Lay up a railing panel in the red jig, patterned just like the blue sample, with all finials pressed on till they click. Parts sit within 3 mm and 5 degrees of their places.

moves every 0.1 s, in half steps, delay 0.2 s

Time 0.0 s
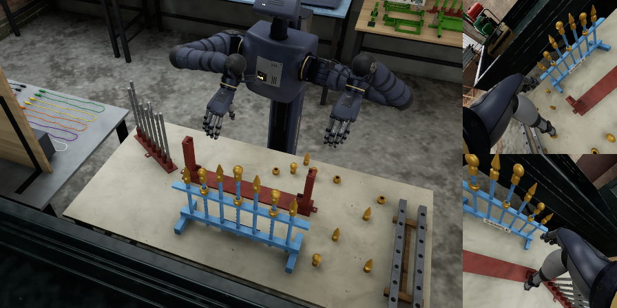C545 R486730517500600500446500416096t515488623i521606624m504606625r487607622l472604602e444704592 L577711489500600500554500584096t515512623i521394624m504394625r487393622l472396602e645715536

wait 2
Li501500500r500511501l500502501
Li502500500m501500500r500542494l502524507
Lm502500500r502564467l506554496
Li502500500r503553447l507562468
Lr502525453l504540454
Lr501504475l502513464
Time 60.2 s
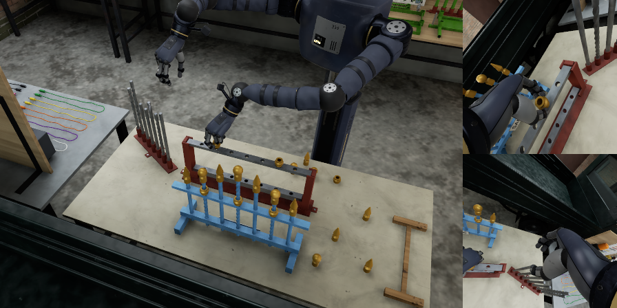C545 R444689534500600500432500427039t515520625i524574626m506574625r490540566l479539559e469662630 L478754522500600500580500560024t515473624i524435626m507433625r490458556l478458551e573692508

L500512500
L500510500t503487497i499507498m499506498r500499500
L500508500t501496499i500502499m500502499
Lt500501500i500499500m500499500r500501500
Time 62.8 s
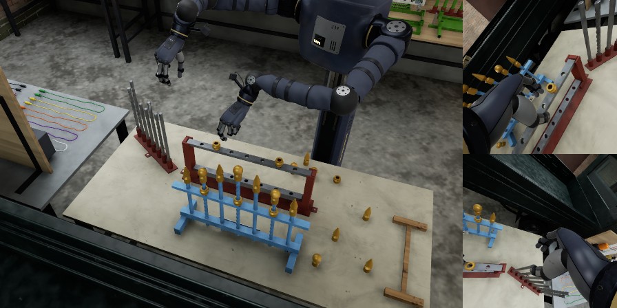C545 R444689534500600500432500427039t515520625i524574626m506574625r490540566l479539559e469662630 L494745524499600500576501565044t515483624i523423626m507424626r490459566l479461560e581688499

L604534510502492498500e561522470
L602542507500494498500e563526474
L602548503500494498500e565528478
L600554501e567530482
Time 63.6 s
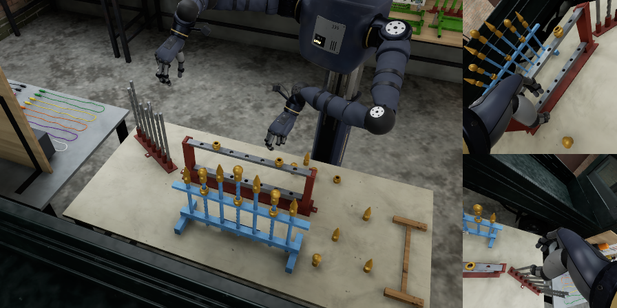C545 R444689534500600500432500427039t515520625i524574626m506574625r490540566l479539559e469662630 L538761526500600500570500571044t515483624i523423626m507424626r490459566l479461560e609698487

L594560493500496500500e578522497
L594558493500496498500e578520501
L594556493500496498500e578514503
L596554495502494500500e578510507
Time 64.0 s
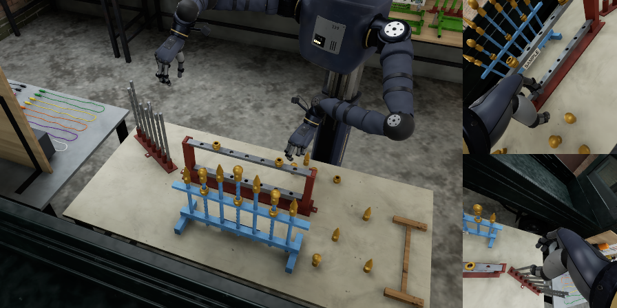C545 R444689534500600500432500427039t515520625i524574626m506574625r490540566l479539559e469662630 L558775525500600500568501573044t515483624i523423626m507424626r490459566l479461560e625703485

L596552495502492500500e578506509
L598550493500492500500e576504511
L600546493500490500500e575500513
L598546495500490500500e571498518
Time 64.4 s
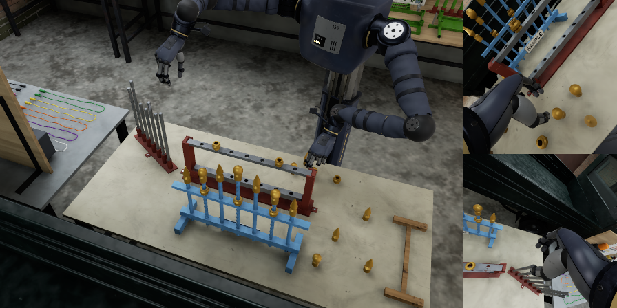C545 R444689534500600500432500427039t515520625i524574626m506574625r490540566l479539559e469662630 L578786523500600500565500576044t515483624i523423626m507424626r490459566l479461560e642705486

L592546493500490500500e563498520
L572544496500492500500
L548538496500494500500
L524522499
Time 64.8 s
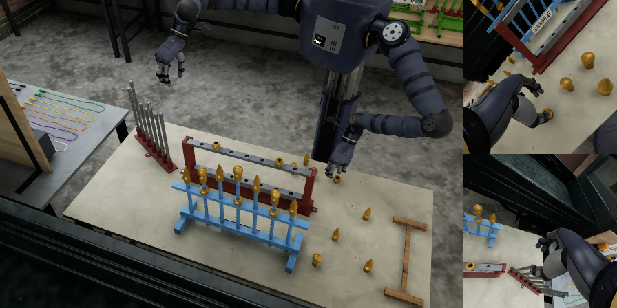C545 R444689534500600500432500427039t515520625i524574626m506574625r490540566l479539559e469662630 L598796521500600500559500581044t515483624i523423626m507424626r490459566l479461560e657705489

hold
hold
hold
L498518498
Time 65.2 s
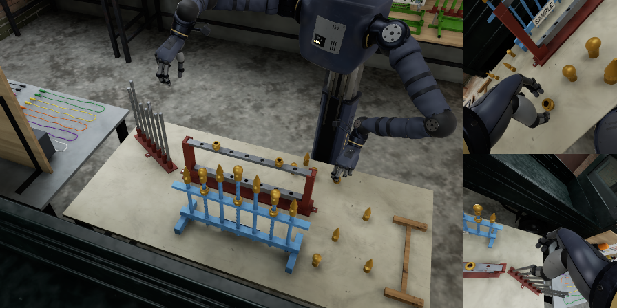C545 R444689534500600500432500427039t515520625i524574626m506574625r490540566l479539559e469662630 L603800521500600500558500582044t515483624i523423626m507424626r490459566l479461560e661706491

L496536498
L496536500
L498526500
L500514500
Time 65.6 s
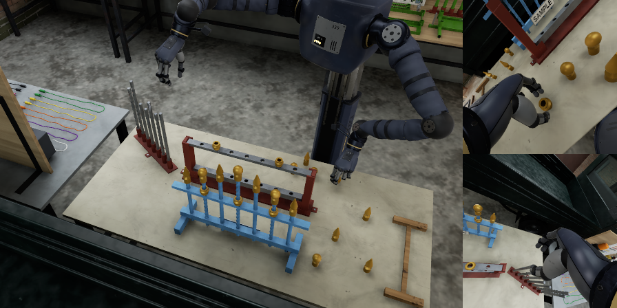C545 R444689534500600500432500427039t515520625i524574626m506574625r490540566l479539559e469662630 L602806521500600500558500582044t515483624i523423626m507424626r490459566l479461560e659709492

hold
hold
Lt500495500i500505500m500505500
Lm500506500
Lt500495500i500505500
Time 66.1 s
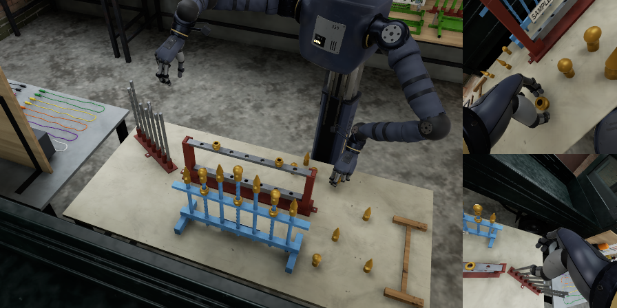C545 R444689534500600500432500427039t515520625i524574626m506574625r490540566l479539559e469662630 L602807521500600500558500582044t515483624i523423626m507424626r490459566l479461560e658710492

Lt500496500i500506500m500506500
Lt500496500i500505500m500506500
Li500506500m500506500
Lt500499500i500506499m500501499
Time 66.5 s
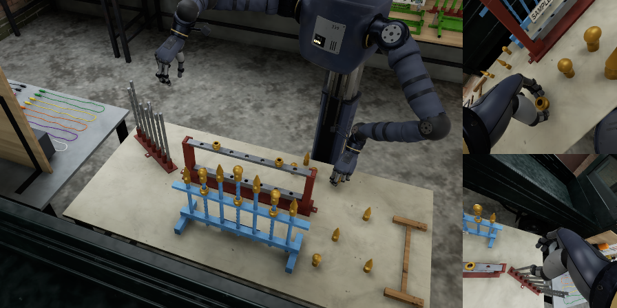C545 R444689534500600500432500427039t515520625i524574626m506574625r490540566l479539559e469662630 L602807521500600500558500582032t515477624i523429626m507430626r490459566l479461560e658710492

Lt500501500i500506500
Lt500496499i500502499m500504498
Lt501487498i500503499m499507499r500500497l500500498
Lt502485497i499504498m499507498l501500497
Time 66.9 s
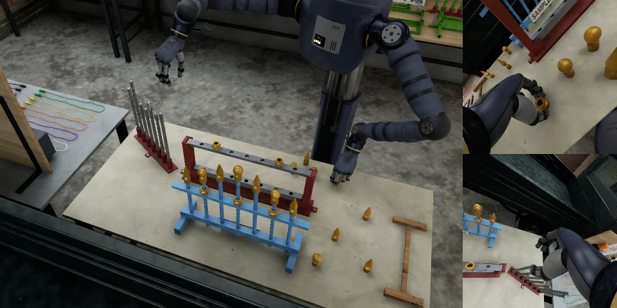C545 R444689534500600500432500427039t515520625i524574626m506574625r490540566l479539559e469662630 L602807521500600500558500582028t515477625i524435626m507434625r490459566l479461560e658710492

hold
Lt501487497i499506499m500507498r500500497l501499497
Lt500486497m500507498
Lr499500497l500500498
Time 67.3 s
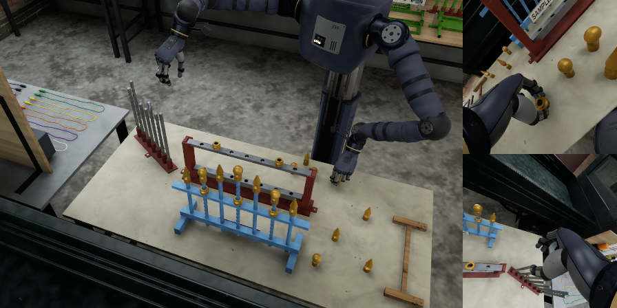C545 R444689534500600500432500427039t515520625i524574626m506574625r490540566l479539559e469662630 L602807521500600500558500582025t515475624i523435625m506435625r491459564l479461557e658710492

L500496500i499507498m500508497r499500497l500500498
L500478500t501485496l500500498
L494456500r500499497l500499498
L470446497r500499497l500499498
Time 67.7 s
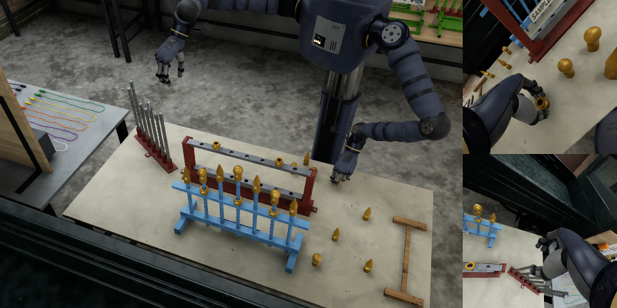C545 R444689534500600500432500427039t515520625i524574626m506574625r490540566l479539559e469662630 L602807521500600500558500582025t515475624i524435626m506435626r490459560l479460555e658710492

L442446492t501484496i499507498m500509497
L418446491500502500500r500499498l500499498e451494480
L406446489e435496478
L400444493500502498500t501483496m499509496r500499499e429496480
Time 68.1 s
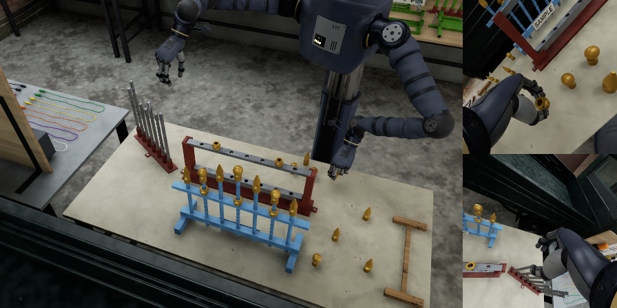C545 R445689534500600500432500427039t515520625i524574626m506574625r490540566l479539559e469662630 L596797520499600500558500582025t515475624i523435625m506435626r490459557l478459552e658707490

L402442499m499510496r500499499e427496484
L406438503500502500500i499508498e424494487
L408436505t501482495e422492489
L408434507500502500500e420488493
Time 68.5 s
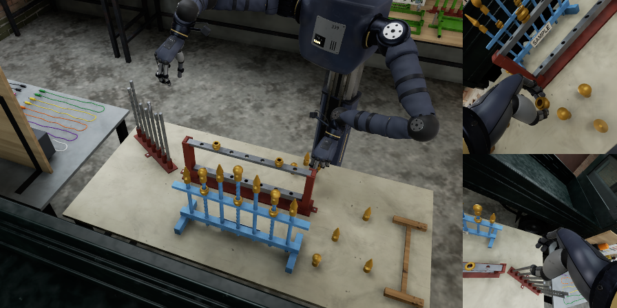C545 R444689534500600500432500427039t515520625i524574626m506574625r490540566l479539559e469662630 L575785519500600500559499581025t515475624i523435625m506435625r490458556l478458551e643706487

L408432509e418486497
L408432511e418484501
L408434509498502500500e418480503
L406438501e420476507
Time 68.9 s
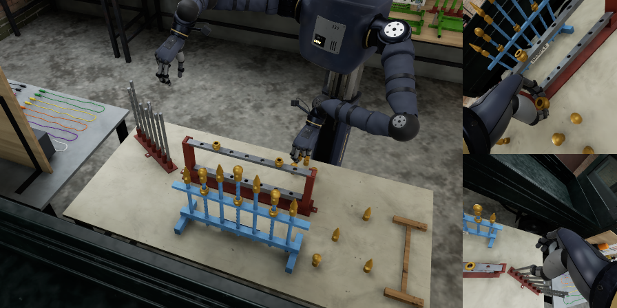C545 R444689534500600500432500427039t515520625i524574626m506574625r490540566l479539559e469662630 L556771521500600501560499580025t515475624i524435626m506435625r490457556l478458551e626703485

L404444491e428474508
L399454481500502502500e434472510
L399464471
L401478459
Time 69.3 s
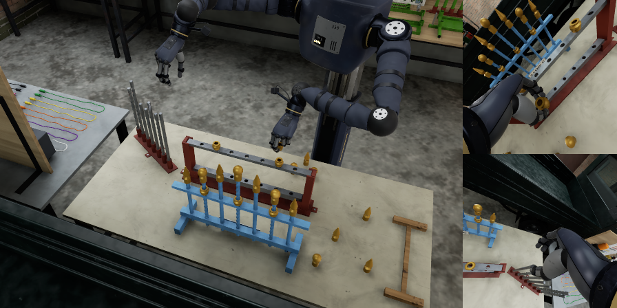C545 R444689534500600500432500427039t515520625i524574626m506574625r490540566l479539559e469662630 L535757521501600500560500580025t515475624i524435626m506435625r490457556l478458551e609699487

L406490453
L427504460500502500500
L453512474e474496513
L478510487
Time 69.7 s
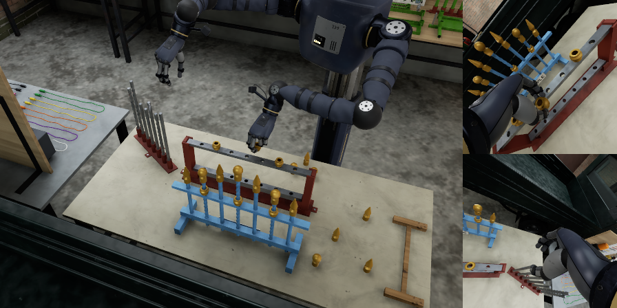C545 R444689534500600500432500427039t515520625i524574626m506574625r490540566l479539559e469662630 L514752514500600500561500579025t515475624i524435626m506435625r490457556l478458551e597695490

hold
hold
hold
hold
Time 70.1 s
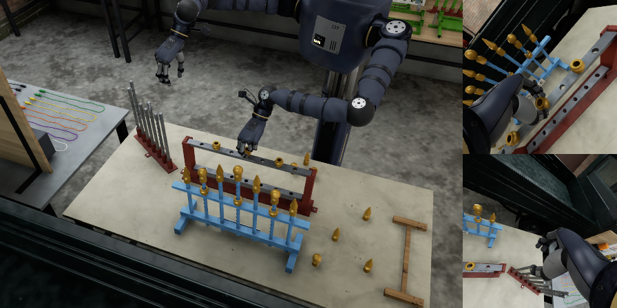C545 R444689534500600500432500427039t515520625i524574626m506574625r490540566l479539559e469662630 L507754510501600500562499579025t515475624i524435626m506435625r490457556l478458551e593694492

hold
L500506496
L498512496
L500512496
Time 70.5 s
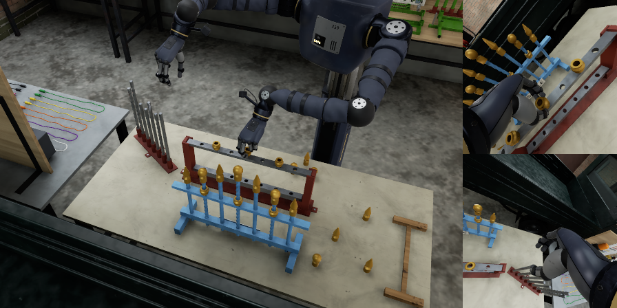C545 R444689534500600500432500427039t515520625i524574626m506574625r490540566l479539559e469662630 L507754510500600500562500579025t515475624i524435626m506435625r490457556l478458551e594694492

L500510500t500487497i499506498m500508497
L500506500t500496499i500502499m500503499
Lt500501500i500499500m500499500
Lt500502500i500497500m500498500
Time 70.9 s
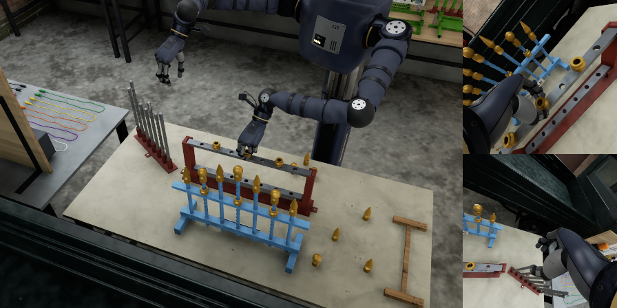C545 R444689534500600500432500427039t515520625i524574626m506574625r490540566l479539559e469662630 L507757510500600500562500579025t515475624i524436625m506435625r490457556l478458551e594696493

Lt500503500i500496500m500496500
Lt500504500i500496500m500496500
Lt500504500i500493500m500493500r500500503l500501504
Lt500501500i500495500m500495500r500501503l500501503
Lr500502507l501502506
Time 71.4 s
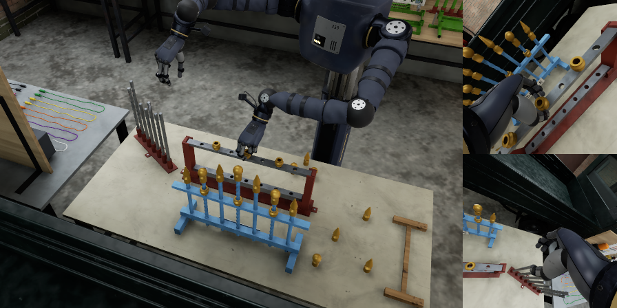C545 R444689534500600500432500427039t515520625i524574626m506574625r490540566l479539559e469662630 L507757510500600500562500579034t515480624i524431625m506431625r490457556l478458551e594696493

Lr500501503l500501503
hold
Lr500500502l500500502
hold
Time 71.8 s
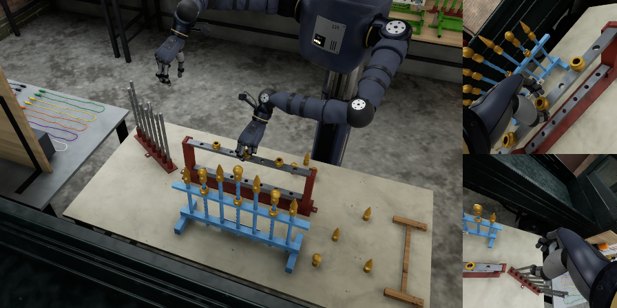C545 R444689534500600500432500427039t515520625i524574626m506574625r490540566l479539559e469662630 L507757510500600500562500579038t515480624i524427625m506427625r490459561l478460556e594696493

hold
R481504521500504500500t500505500i500495500m500495500 L500476500r500500502l501500502
R457508541500510500500 L504454498t500501500i500499500m500499500r500500502
R440518560498514502500t500505500i500495500m500495500 L516450497500498500500
R432528570498516502500t500504499m500498499 L532460497500496500500r500501502e523476479
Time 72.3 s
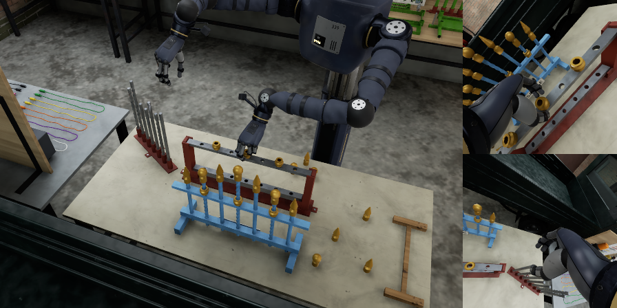C545 R443689536500600500431500427038t515520625i524574626m506574625r490540566l479539559e469662631 L507755510500600500562500579038t515480624i524427625m506427625r490459564l478461558e594695492

R430536572498516502500t501517496i499491498m500492498r500501498l500500498 L560468490500492500500
R430538568498514502500t500506499i500497499m500497499r500501500l500501500 L585474481500490500500
R430540566498514504500t501514496i499492498m500492498r500501498l500500498 L599482475500488500500
R430538564498512504500t499492502i501503501m500503501r500500502l500500501 L603488470500488500500e585490471
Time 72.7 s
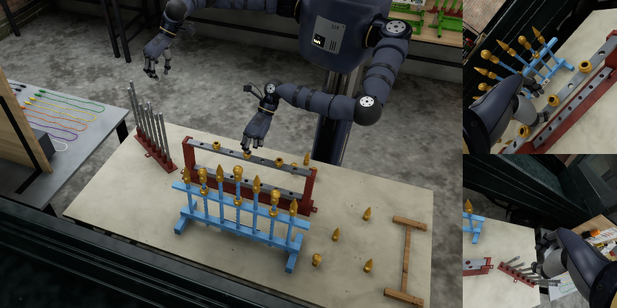C545 R429695550499600499424498435024t515528624i523568625m506568625r490540565l479539559e469665642 L514746509500600500559500581040t515481624i524426625m506426625r490460566l479461559e599691488

R428540564498512504500 L601496465502488498500e591488475
R426542565498512504500t499489503 L597500459502488498500e595490481
R426544565498514504500 L594506451500488500500e598492489
R430544564498514502500i500501500 L590510445500490500500e602492495
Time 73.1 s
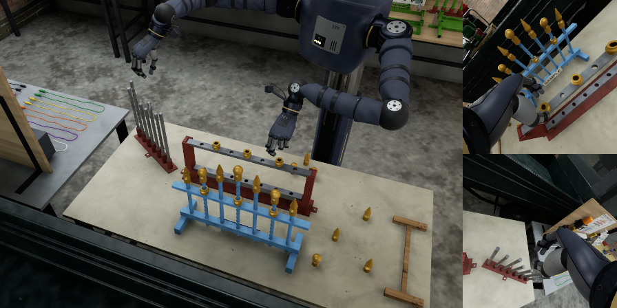C545 R412705566496600498417495444022t515529624i524566625m506567625r490540566l479539559e470670653 L538743501500600500551500586040t515481624i524426625m506426625r490460566l479461559e623688480

R434546564498514504500 L588516441500490498500e598490501
R440548560498514504500 L586520441500490498500e598484505
R454546548498512504500 L586526443500490500500
R471540531498508502500 L584530447500490500500
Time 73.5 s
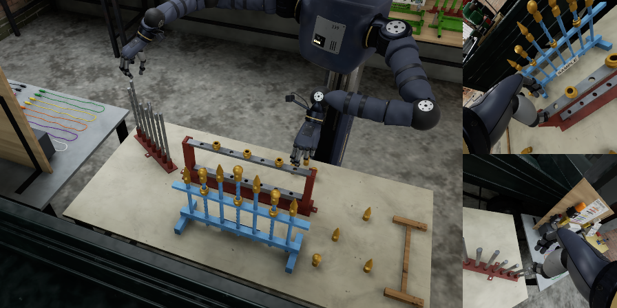C545 R398713578494600497413493451026t515526625i524567625m506568625r490540566l478539559e471672656 L554745490500600500545500589040t515481624i524426625m506426625r490460566l479461559e639687479

R486522512 L586536451500492500500
R496506502 L587544455500492500500
R502500498 L587550461500492500500
L585554465500492500500
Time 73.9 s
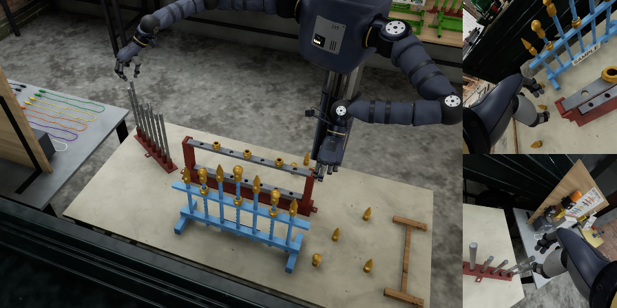C545 R391721585493600496410492457026t515526625i524567625m506568625r490540566l478539559e471675657 L572752479500600500539500592040t515481624i524426625m506426625r490460566l479461559e659685483

L583556469500494500500
L581558469500494500500
L581558469
L579554469500496500500
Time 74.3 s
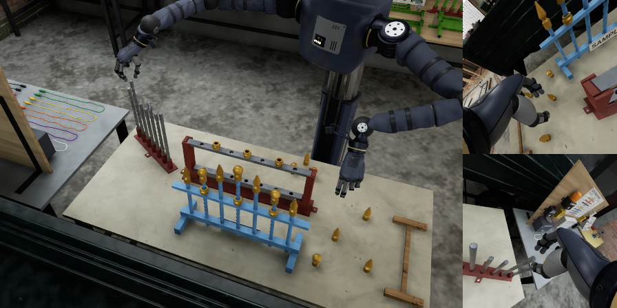C545 R391721585492600496410491457026t515526625i524567625m506568625r490540566l478539559e471675657 L591763471500600500534500594040t515481624i524426625m506426625r490460566l479461559e674683489

L565544474
L547532480
L526516489
hold
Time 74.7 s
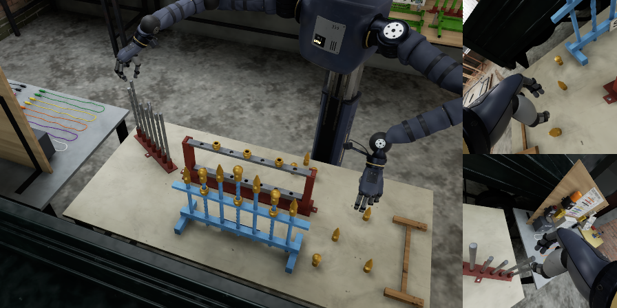C545 R391721585492600496410491457026t515526625i524567625m506568625r490540566l478539559e471675657 L607774464500600501531499595040t515481624i524426625m506426626r490460566l479461559e682681494

hold
hold
R500524500
R500548500
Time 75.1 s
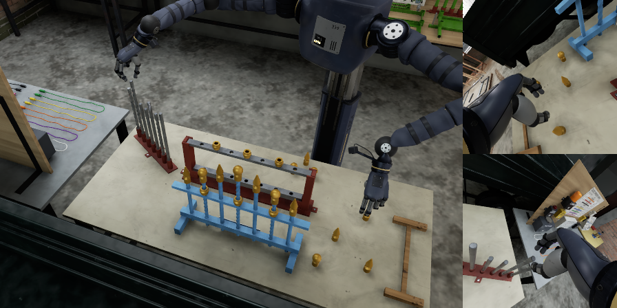C545 R391721585492600496410491457026t515526625i524567625m506568625r490540566l478539559e471675657 L610776463500600501531500595040t515481624i524426625m506426625r490460566l479461559e683681495

R500552500
R498538500
R498520500
hold
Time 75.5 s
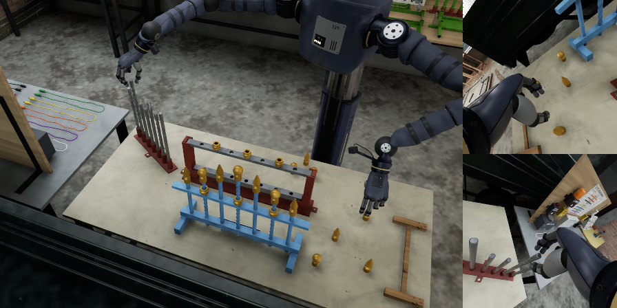C545 R391729585492600496410492457026t515526625i524567625m506568625r490540566l478539559e471677657 L610776463500600500531500595040t515481624i524426625m506426625r490460566l479461559e683681495

R502498500
Rt500506500i500496500m500497500
Rm500496500
Rt500506500i500495500m500496500
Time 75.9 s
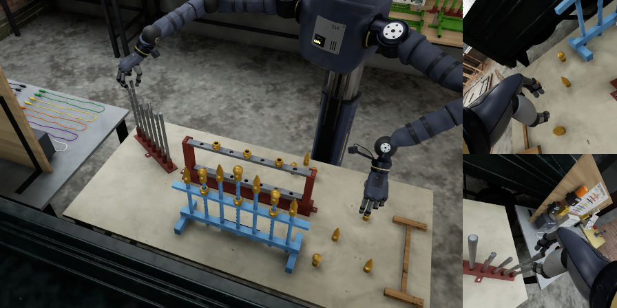C545 R391731585492600496410491457026t515526625i524567625m506568625r490540566l478539559e471678656 L610776463500600500531500595040t515481624i524426625m506426625r490460566l479461559e683681495

Rt500505500i500495500m500496500
Rt500505500i500495500m500496500
Rt500505500i500495500m500496500
Rt500505500i500495500m500496500
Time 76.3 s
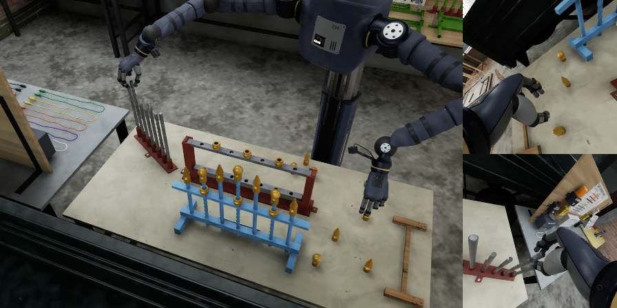C545 R391731585492600496410491457015t515532625i524562625m506563625r490540566l478539559e471678656 L610776463500600500531500595040t515481624i524426625m506426625r490460566l479461559e683681495

Rt500502499i500497500m500496500
Rt500500499i499500499m500495500
Rt501507498i499497499m500499499r500500499
Rt502513496i499495498m500498498r500500497l500500498
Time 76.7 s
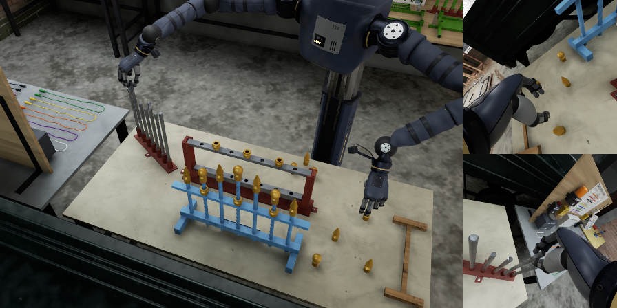C545 R391731585492600496410491457007t515536625i524558626m506559625r490540566l478539559e471678656 L610776463500600500531500595040t515481624i524426625m506426625r490460566l479461559e683681495

Rt501514496l501500497
Rt501511497m500496498r500500497
Rm500495498r500500497l501501497
Rr500500497
